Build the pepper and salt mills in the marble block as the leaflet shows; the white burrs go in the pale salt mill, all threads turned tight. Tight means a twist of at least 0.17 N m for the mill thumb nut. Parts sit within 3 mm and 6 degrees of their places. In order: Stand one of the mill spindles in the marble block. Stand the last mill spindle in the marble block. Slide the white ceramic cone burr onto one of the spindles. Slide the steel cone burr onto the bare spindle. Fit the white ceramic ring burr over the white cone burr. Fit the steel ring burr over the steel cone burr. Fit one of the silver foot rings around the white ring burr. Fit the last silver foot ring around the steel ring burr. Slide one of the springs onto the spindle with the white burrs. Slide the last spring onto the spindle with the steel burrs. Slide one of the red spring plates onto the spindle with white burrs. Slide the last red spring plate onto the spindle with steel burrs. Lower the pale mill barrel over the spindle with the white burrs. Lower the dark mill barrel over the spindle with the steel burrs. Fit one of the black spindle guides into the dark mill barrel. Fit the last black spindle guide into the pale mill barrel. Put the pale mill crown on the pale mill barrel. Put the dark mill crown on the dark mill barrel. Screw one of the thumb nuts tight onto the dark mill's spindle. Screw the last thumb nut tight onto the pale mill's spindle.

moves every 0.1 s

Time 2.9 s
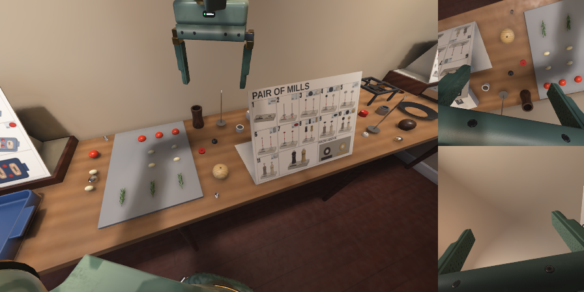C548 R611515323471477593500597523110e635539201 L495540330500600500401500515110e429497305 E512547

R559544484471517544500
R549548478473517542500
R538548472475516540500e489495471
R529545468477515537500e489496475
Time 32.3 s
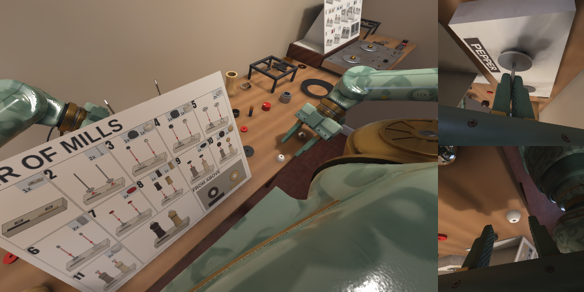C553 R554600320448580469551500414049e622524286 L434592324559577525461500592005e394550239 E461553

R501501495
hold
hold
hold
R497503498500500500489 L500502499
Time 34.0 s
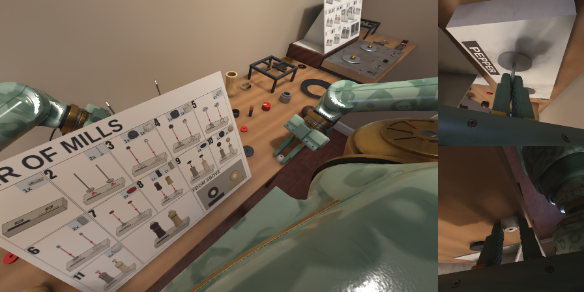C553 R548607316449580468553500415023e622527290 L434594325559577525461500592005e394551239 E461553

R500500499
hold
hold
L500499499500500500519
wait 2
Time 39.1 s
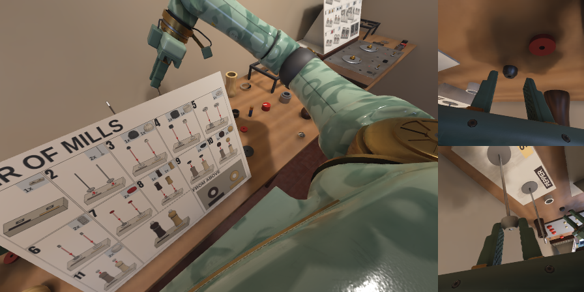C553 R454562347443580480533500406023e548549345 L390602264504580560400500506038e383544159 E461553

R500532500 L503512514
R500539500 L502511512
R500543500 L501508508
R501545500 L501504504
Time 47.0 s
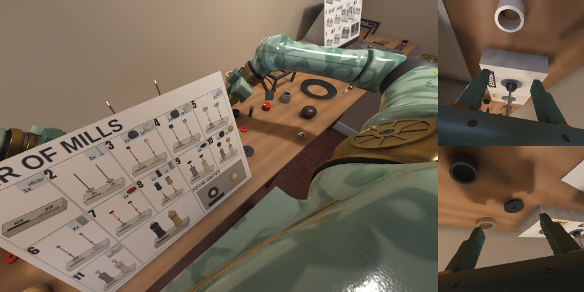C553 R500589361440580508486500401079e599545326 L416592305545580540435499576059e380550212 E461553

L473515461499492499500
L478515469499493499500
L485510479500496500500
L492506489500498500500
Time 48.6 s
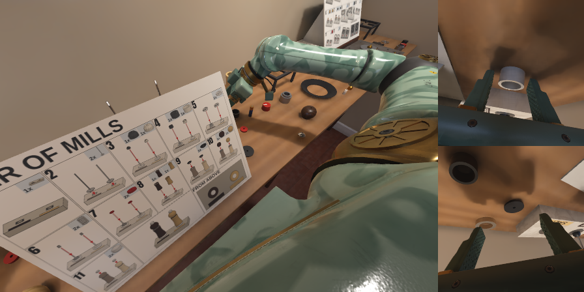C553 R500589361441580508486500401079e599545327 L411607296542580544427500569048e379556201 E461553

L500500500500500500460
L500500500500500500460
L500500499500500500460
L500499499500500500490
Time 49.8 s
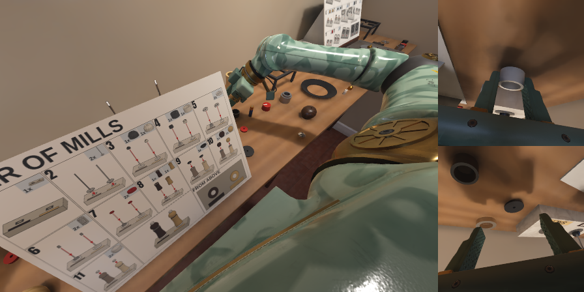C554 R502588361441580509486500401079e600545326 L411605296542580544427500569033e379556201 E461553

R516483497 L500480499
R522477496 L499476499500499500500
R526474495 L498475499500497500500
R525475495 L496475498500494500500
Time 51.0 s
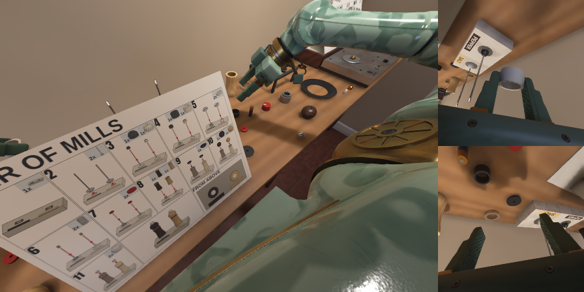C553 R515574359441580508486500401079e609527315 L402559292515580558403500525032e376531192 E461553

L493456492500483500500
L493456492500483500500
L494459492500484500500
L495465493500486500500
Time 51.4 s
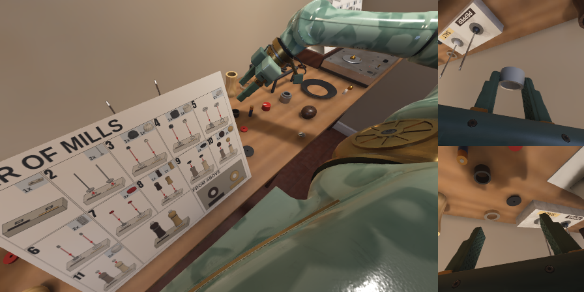C553 R515574359441580508486500401079e609527315 L399540288500580560400500500032e378520190 E461553

L497474495500490500500
L498484497500494500500
L499493498
hold
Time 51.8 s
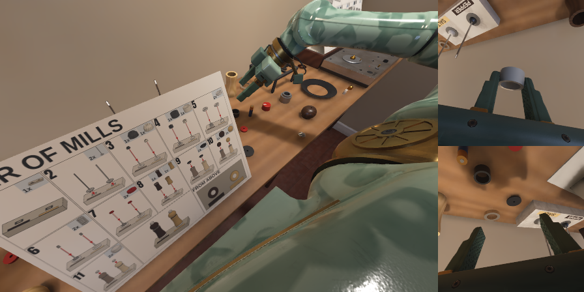C553 R515574359441580508486500401079e609527315 L398535287495580560400500492033e379515190 E461553

hold
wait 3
B500498500
B500494499
B501490499
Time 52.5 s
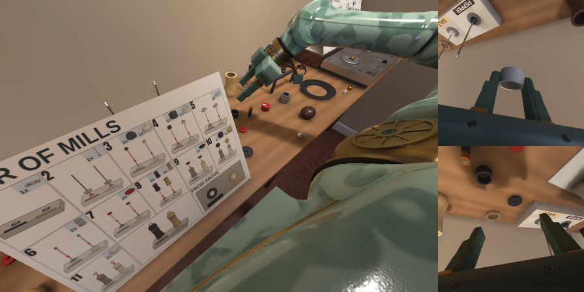C553 R515574359441580508486500401079e609527315 L398535287496580560400500492032e379516190 E461553

L502499501 B501486499
B501482498
B502479498
B502475498
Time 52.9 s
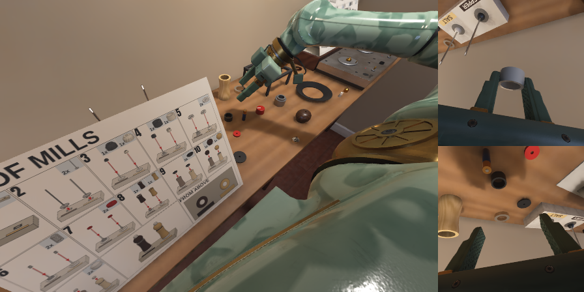C553 R515574359441580508486500401079e608527315 L398535287495580560400500492032e379516189 E461553

B502471497
B502467497
B503464497
B503461496
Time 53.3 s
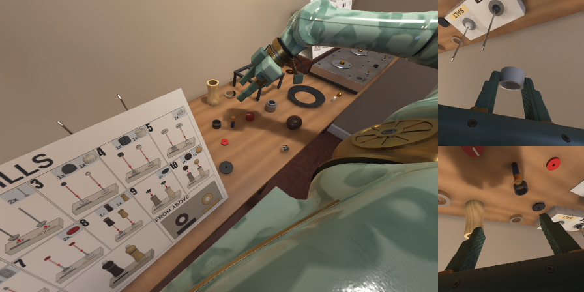C553 R515574359441580508486500401079e607527314 L398535287495580560400500492032e378516188 E461553

B503457496
B503454496
B503452495
B503450495
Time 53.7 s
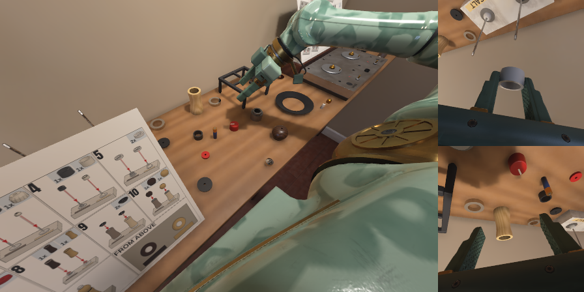C553 R515574359441580508486500401079e607527314 L398535287495580560400500492032e377516188 E461553

B504447495
B504445495
B504443495
B504441494
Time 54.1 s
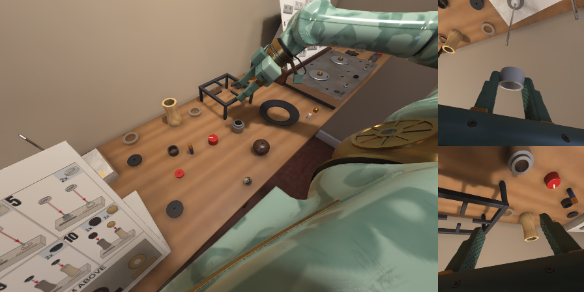C553 R515574359441580508486500401079e606527313 L398535287496580560400500492032e377516187 E461553

B504439494
B504439494
B505438494
B505437494
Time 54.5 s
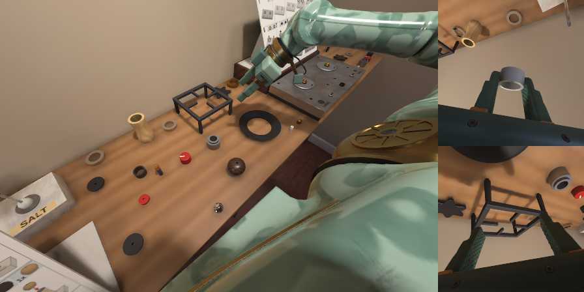C553 R515574359441580508486500401079e606527313 L398535287495580560400500492032e377516187 E461553

B504437494
B504436494
B504436494
B504438494
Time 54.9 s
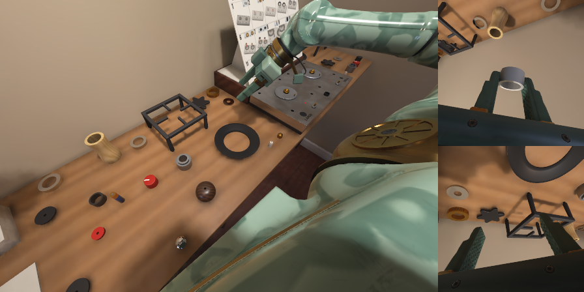C553 R515574359441580508486500401079e606527313 L398535287495580560400500492032e377515187 E461553

B504438494
B504439494
B505440494
B505442495
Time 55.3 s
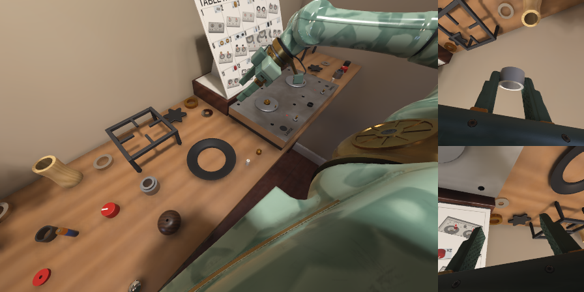C553 R515574359441580508486500401079e609527315 L398535287495580560400500492032e379516190 E461553

B504443495
B503445495
R501499499 B503447495
B504449495
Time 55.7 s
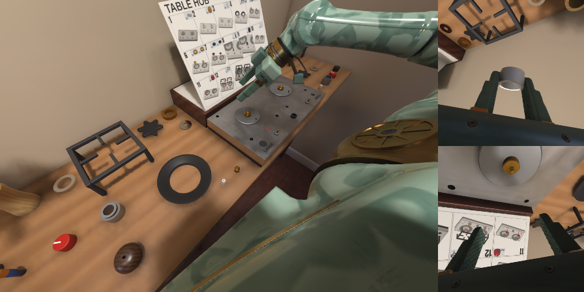C553 R515574359441580508486500401079e606527314 L398535287495580560400500492032e377516188 E461553

B504452495
B503455496
B503458496
B503461496
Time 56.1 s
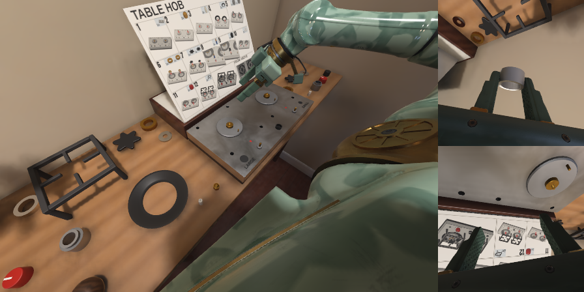C553 R515574359441580508486500401079e607527314 L398535287495580560400500492032e378516188 E461553

B502465497
B502468497
B502471497
B502475498
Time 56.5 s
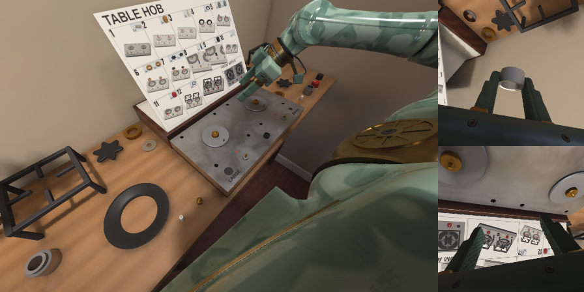C554 R515574359441580508486500401079e608527314 L398535287495580560400500492032e378515189 E461553

B502479498
B501483498
B501487499
B501491499
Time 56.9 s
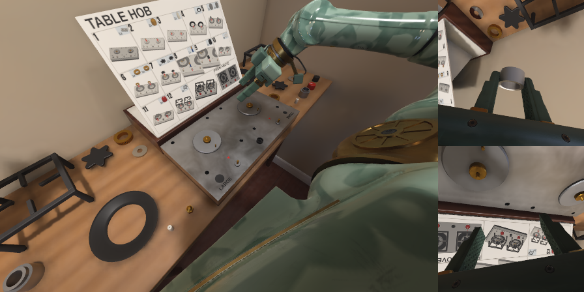C553 R515574359441580508486500401079e608527315 L398535287495580560400500492032e379516189 E461553

B500495499
hold
hold
hold
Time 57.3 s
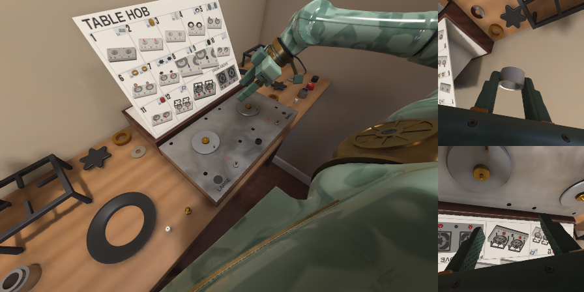C553 R515574359441580508486500401079e609527315 L398535287495580560400500492032e379516190 E461553

hold
E501500
E513499
E537499
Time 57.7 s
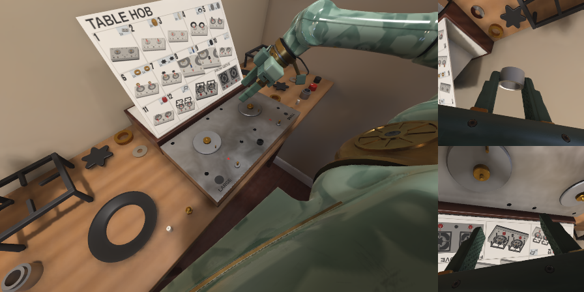C553 R519574358441580510483500401079e611527312 L400535290497580560400500495032e378516193 E463553

E568497
E600496
E626495
E645495
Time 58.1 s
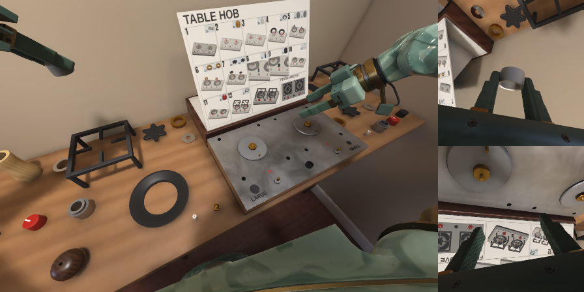C552 R571574338451580534443500418079e635527257 L434535326523580556407500538032e374516248 E488552

E654494
E653494
E642495
E622496
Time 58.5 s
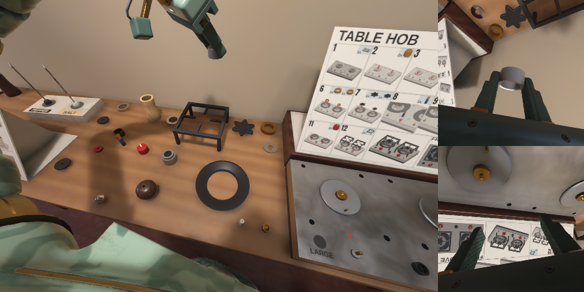C551 R621575273481580557405500469079e624528170 L505535346552580531449500586032e410516320 E525551

E594497
E560498
hold
hold
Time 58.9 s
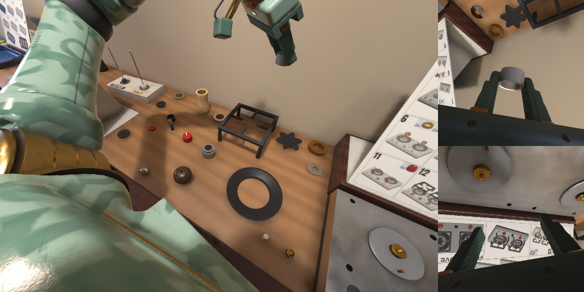C551 R628575239497580560400500495079e603528139 L536536341558580516473500596032e436516341 E540550

hold
hold
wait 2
L496500503500498500500
L491501508500495500500
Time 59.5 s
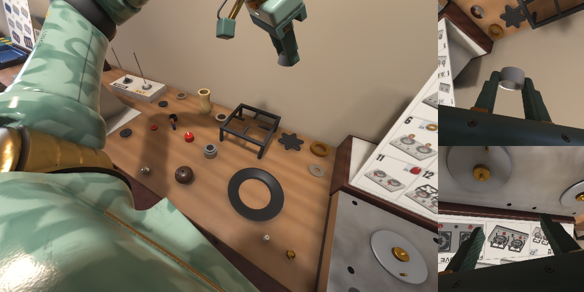C551 R628575239497580560400500495079e602528138 L536536341558580516473500596032e437517341 E541550

L483502516500490500500
L477503523500486500500
L472504527500483500500
L470504529500482500500
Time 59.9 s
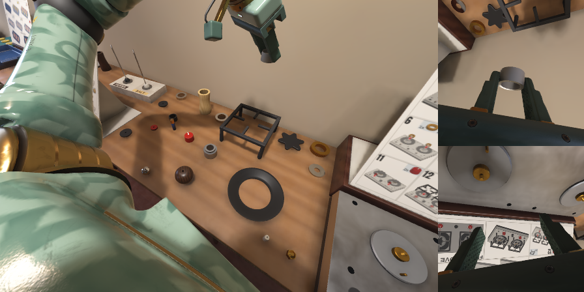C551 R628575239497580560400500495079e603528138 L526537350554580527455500589032e429518339 E541550

L469504529500482500500
L469504530500481501500
L469504530500481501500
L469504529501481500500
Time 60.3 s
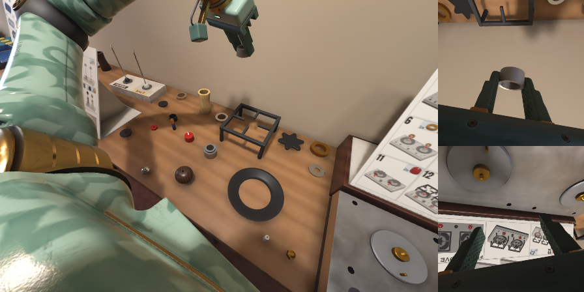C551 R628575239497580560400500495079e603528138 L513539363544580541432501573032e421521337 E541550

L468505529501481500500
L468504529500481500500
L468504529500482501500
L468505529500482501500
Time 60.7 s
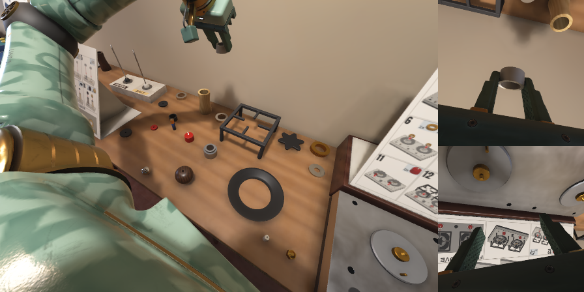C551 R628575239497580560400500495079e603528138 L499541376531580552414500551032e416524335 E541550

L468505528500481500500
L468504528500481500500
L468504527500481500500
L467505527501481500500
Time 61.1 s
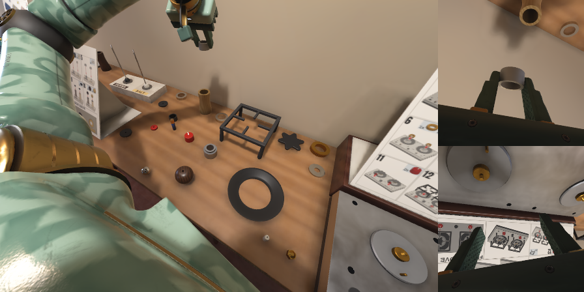C551 R628575239497580560400500495079e603528138 L485544388516580558403501525032e413526334 E541550

L467505527501482500500e496499497
L466504526500482501500e497499498
L464503526500481500500
L464503525500481500500
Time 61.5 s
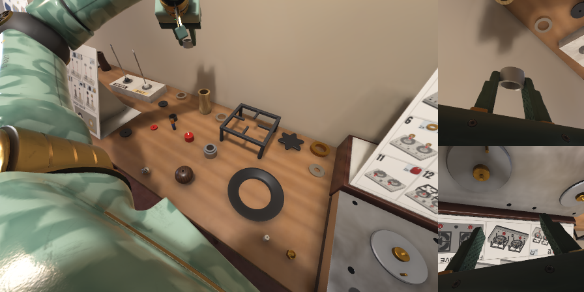C551 R628575238497580560400500495079e602528138 L469546399499580560400500497032e411526333 E541550

L462502525500481500500
L461502524501481500500
L460502523501482501500
L458502522500482501500
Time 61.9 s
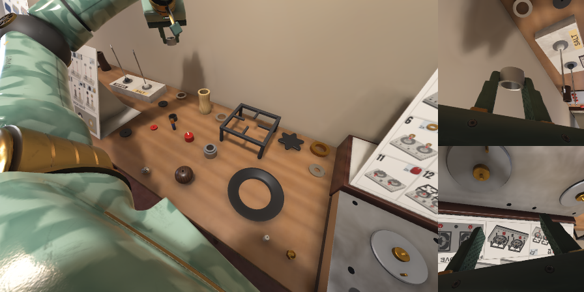C551 R628575238497580560400500495079e603528138 L452547410482580557405500469032e411527333 E541550

L456501521500481500500
L454501520501482500500
L452500518501482500500
L451500517501482500500e504495501
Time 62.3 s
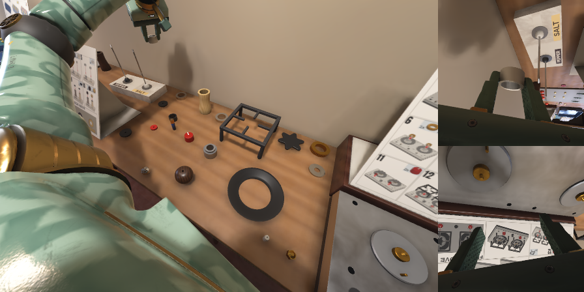C551 R628575238497580560400500495079e602528138 L435548417468580551415500447032e412527334 E541550

L452500516500482501500
L455499514500484501500
L463501510501487500500
L474503507501491500500
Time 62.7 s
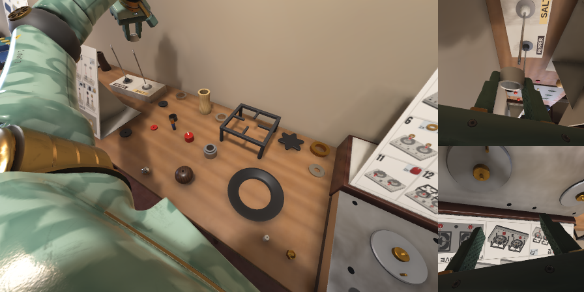C551 R628575238497580560400500496079e602528138 L412549424456580540433500426032e416525336 E541550

L486506504501495501500
L495509502
L499507501500500500500
hold
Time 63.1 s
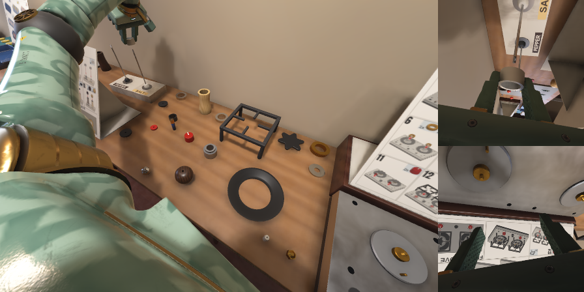C551 R628575239497580560400500495079e603528138 L408552425453580538437500423032e417526336 E541550

hold
hold
hold
L497503500
L495507501
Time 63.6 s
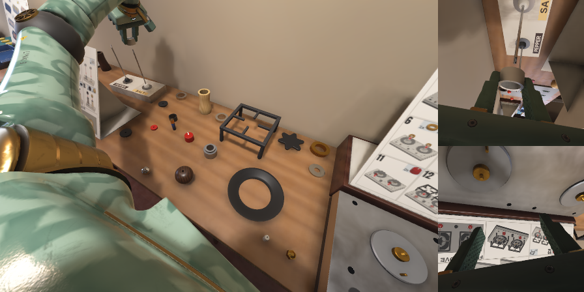C551 R628575239497580560400500495079e603528138 L408553425453580538437500423032e417527336 E541550

L496515501
L499524501
L500535500
L500543500
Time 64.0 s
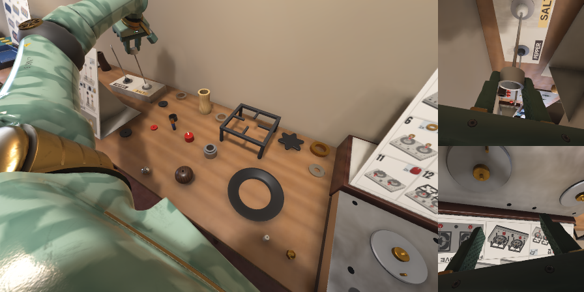C551 R628575239497580560400500495079e603528138 L407561426453580538437500423032e415530336 E541550

L500548500
L500548499
L500545499
L500540499e500507500
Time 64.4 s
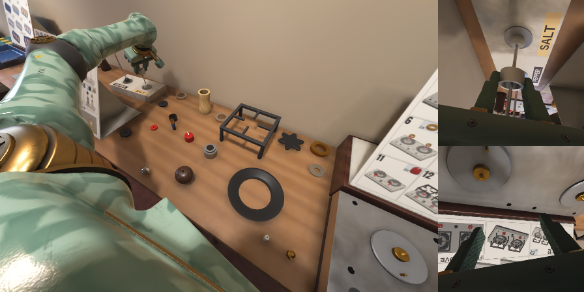C551 R628575239497580560400500495079e603528138 L407584426453580538437500423032e413537335 E541550

L500529500
L500517500
L500507499
L500501499
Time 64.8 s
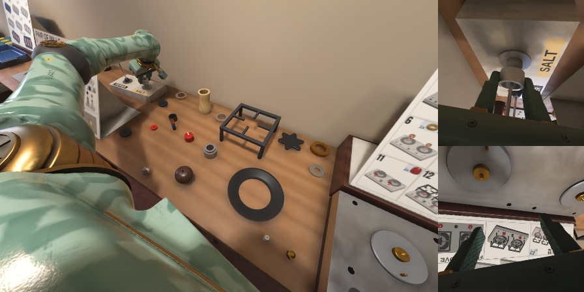C551 R628575238497580560400500495079e603528138 L407593426453580538436500423032e414538336 E541550

hold
hold
L499502500
L499505500
L499507500
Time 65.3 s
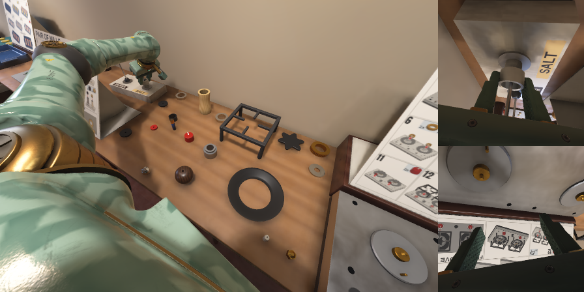C551 R628575238497580560400500495079e603528138 L407594426453580538436500423032e414538336 E541550

L500507500
L500507500
L500506499
L500504499
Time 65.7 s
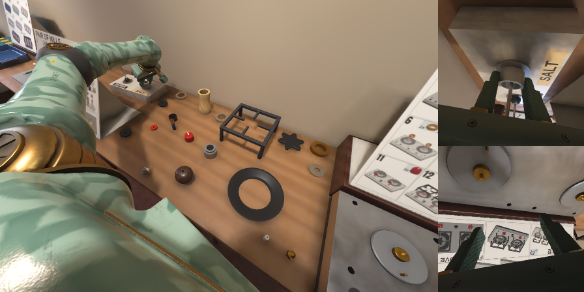C551 R628575238497580560400500495079e603528138 L407597426453580538436500423032e414539336 E541550

hold
hold
L500500500500500500518
hold
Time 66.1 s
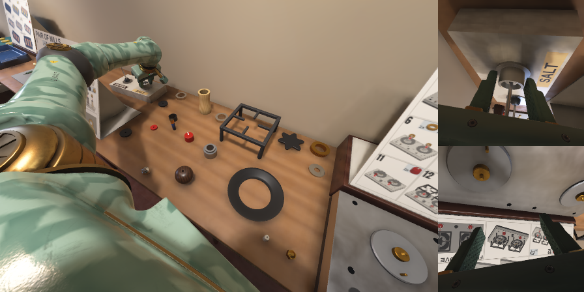C551 R628575238497580560400500495079e603528138 L407598426453580538436500423051e414539336 E541550

hold
hold
L501498498
L505495495
L510490491
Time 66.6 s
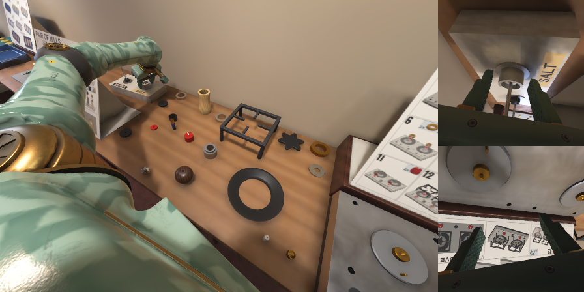C551 R628575238497580560400500495079e603528138 L408597425453580538436500423050e414539336 E541550

L515486487
L516486485500501500509
L515489485500502500500
L517490482499505500500
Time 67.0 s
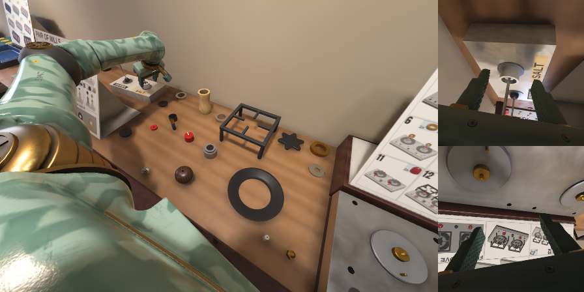C551 R628575239497580560400500495079e603528138 L415591419454579540435500424060e409538333 E541550

L522488477499508500500
L528487471500511499500
L532489466500513500500
L533492464499514500500
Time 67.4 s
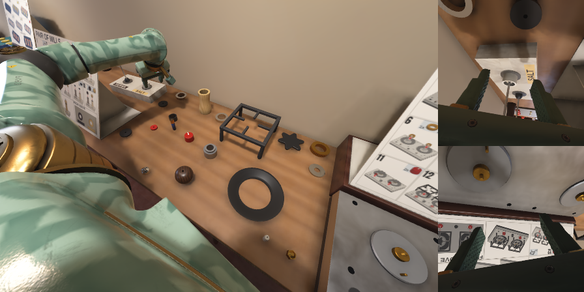C551 R628575239497580560400500495079e603528138 L427586407461579547424500435059e401538327 E541550

L533496463499514500500
L531502461499515500500
L528509460499515500500
L525515459499515500500
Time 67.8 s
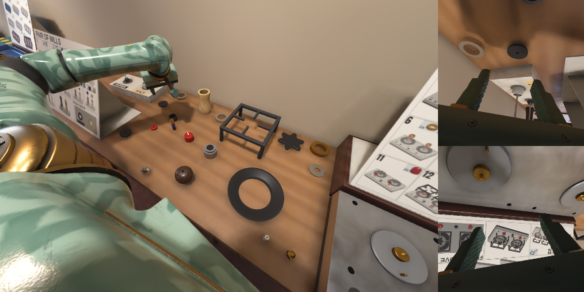C551 R628575239497580560400500495079e603528138 L441587391472579554411500454059e396540322 E541550

L522520459499516500500
L518523460499515499500
Re500500499 L514523464499514499500e489507486
L510519471499511500500
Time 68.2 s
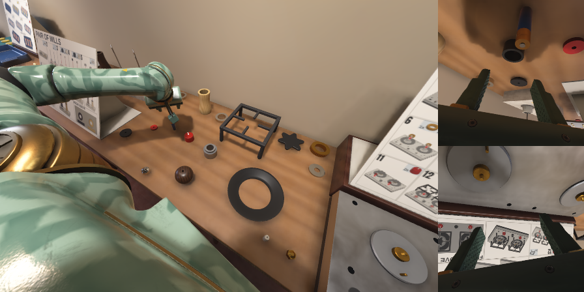C551 R628575239497580560400500495079e603528138 L449596374485580558403500475059e391542316 E541550

L506512481500507500500
L503508489499504500500
hold
hold
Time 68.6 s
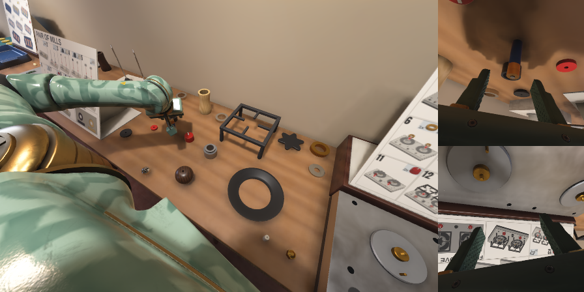C551 R628575239497580560400500495079e603528138 L451600369489580559402500482059e389543315 E541550

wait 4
L500500500
hold
hold
hold
L498503504501500500489
